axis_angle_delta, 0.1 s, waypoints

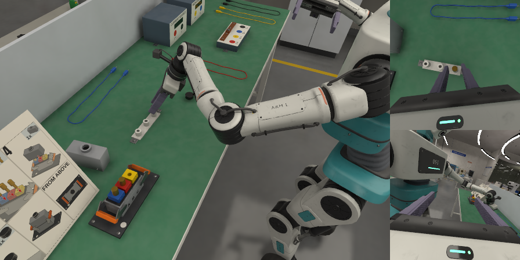R 341 -148 308, -33 94 -7, 93 33 14, 128. L 632 362 51, 38 29 -88, 61 -79 0, 39. Base. Camera 4 877 753, 45 -54 -71, -74 -67 4

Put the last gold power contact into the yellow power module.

right position: -0.1 -0.1 0.0
left position: 0.0 0.1 0.0; gripper: 0.7
base: 0.0 0.0 0.0
